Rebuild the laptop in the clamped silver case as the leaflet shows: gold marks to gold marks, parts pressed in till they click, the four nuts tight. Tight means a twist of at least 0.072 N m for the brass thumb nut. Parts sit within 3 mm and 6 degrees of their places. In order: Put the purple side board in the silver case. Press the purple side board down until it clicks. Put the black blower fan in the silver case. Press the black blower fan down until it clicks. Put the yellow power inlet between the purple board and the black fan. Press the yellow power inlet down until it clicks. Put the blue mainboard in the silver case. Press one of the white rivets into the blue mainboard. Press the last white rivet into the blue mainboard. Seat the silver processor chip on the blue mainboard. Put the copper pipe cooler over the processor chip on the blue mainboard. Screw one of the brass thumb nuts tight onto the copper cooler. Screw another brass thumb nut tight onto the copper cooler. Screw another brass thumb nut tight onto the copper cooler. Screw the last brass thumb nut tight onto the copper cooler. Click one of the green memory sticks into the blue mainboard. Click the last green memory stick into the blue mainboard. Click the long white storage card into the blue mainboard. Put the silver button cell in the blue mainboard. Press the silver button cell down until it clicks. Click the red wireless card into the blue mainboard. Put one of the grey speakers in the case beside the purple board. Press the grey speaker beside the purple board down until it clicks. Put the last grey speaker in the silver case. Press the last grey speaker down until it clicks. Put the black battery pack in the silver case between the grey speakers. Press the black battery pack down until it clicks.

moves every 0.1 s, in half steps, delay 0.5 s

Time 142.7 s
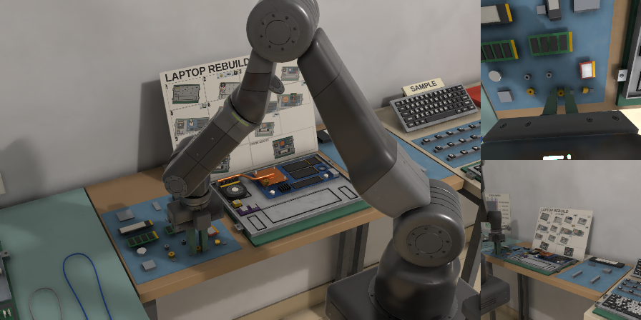C532 R473709491500600500590500545012e514572464

R554500586500398500500
R556500587500396500500
R557498588502396501500
R557498588503394500500
R556500587503394500500
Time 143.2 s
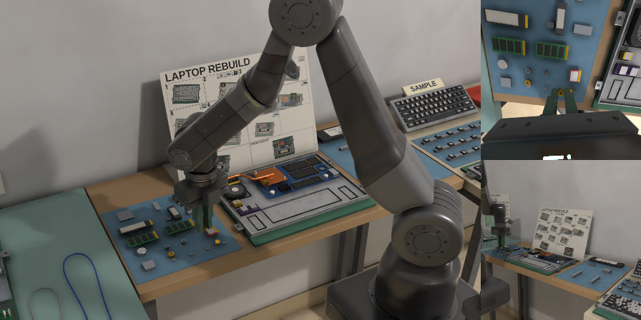C532 R477699499500600500571500570012e523566467

R556500587503396500500
R556498587503396500500
R556498587501394498500
R556500587500394500500
R556500587502396501500
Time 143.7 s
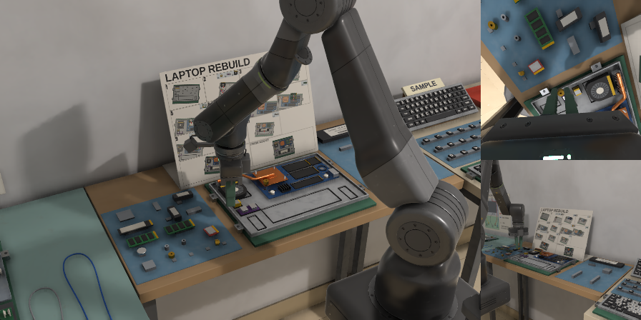C532 R491699521499600499492501600012e529567480

R555498584503396500500
R551498579503402500500
R540506561500424500500
R526512539500450500500
R512508518503476500500
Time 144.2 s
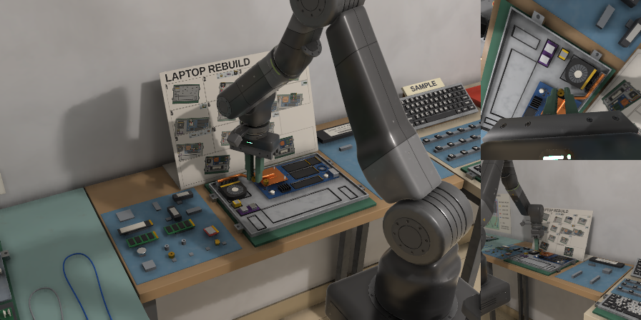C532 R507699547500600499408500539012e535570494

hold
R501500498
R501500498500500500500
hold
hold
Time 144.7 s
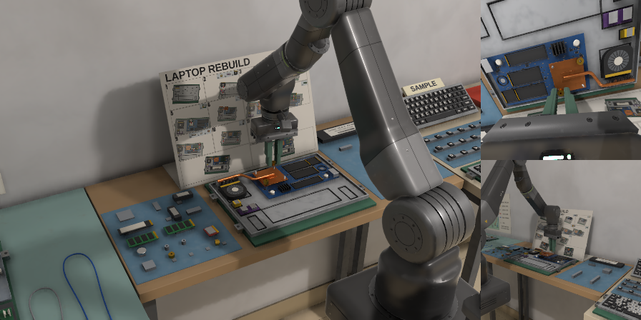C532 R518700566500600500407499464012e540574505

R500500497
R500504497498500499500
R501506498
R501504498
R501504498
R501506498
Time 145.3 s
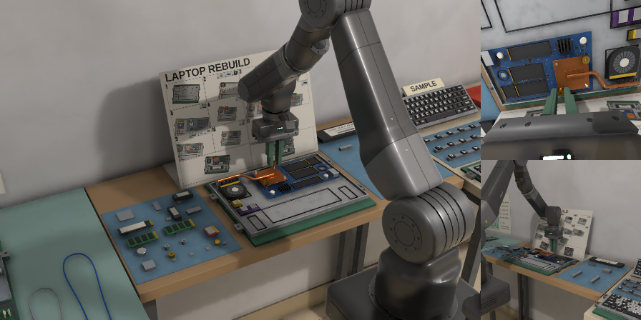C532 R519701566500600501408500462012e540575506

hold
hold
R501500498500546500500
R502500497500594500500
R502500497500612500500
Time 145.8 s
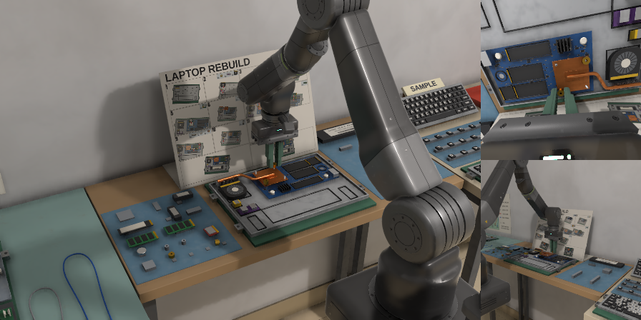C532 R519702566500600500408500462012e539576507

R501500496500612500500
R501500496500610500500
R501500496500610500500
R499500494499612502500
R499500494499612502500
